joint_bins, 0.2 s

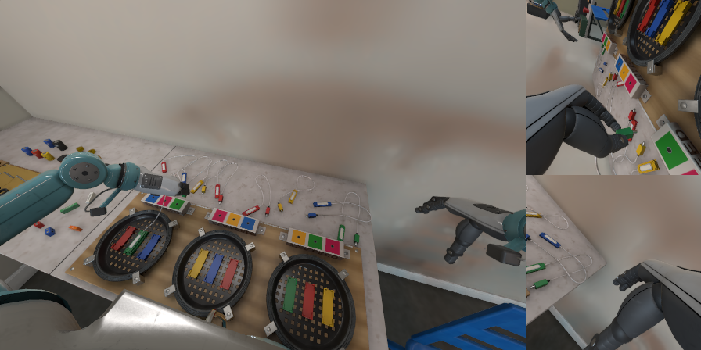R joints 60 83 -57 133 57 -60 46, 440 -315 134, 0 0 -100, 99 17 0, 96, tips 15 -12 123, 21 106 124, 4 106 125. L joints -24 63 27 127 88 -54 -73, 403 347 94, 50 9 -86, -19 98 -1, 1, tips 16 -35 124, 16 -59 125, 7 -45 65. Torso joints 263. Base. Head 16 48. Camera 162 22 523, 64 18 -74, 27 -96 0

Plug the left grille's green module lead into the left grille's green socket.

128 128 128 128 128 128 128 255 128 128 128 128 128 128 128 128 128 117 106 144 119 149 121 64 0 128 129 128 128 127 128 128 128 128 128 128 128 128 128 128
